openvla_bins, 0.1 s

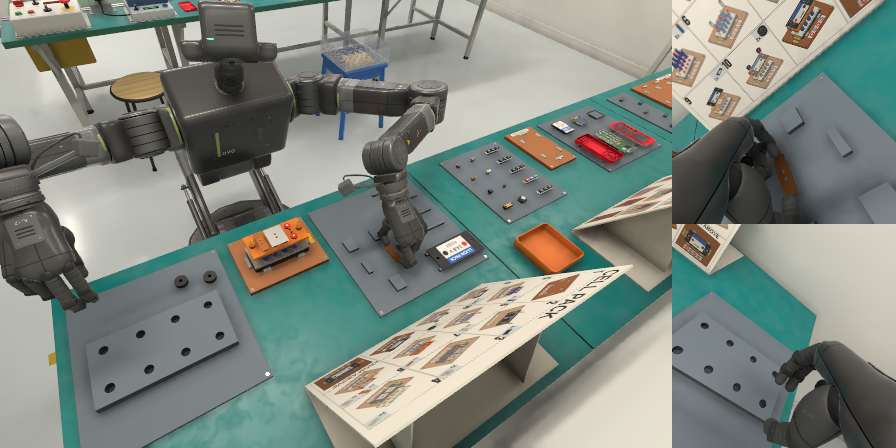R -386 92 550, -5 66 75, 51 66 -55, 38, tips 15 20 125, 24 74 125, 6 73 125, -10 40 66, -21 39 59. L 128 69 798, -5 66 75, -50 -66 55, 26, tips 16 -18 106, 16 -75 108, 6 -44 74, -10 -40 66, -21 -39 59. Base. Camera 639, 5 -66 -75

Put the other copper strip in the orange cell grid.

128 128 128 128 128 128 101 128 128 128 128 128 128 128 128 128 128 128 128 128 128 128 128 128 128 128 128 128 59 128 128 128 128 128 128 128 128 128 128 128 127 128 128 128 128 128 128
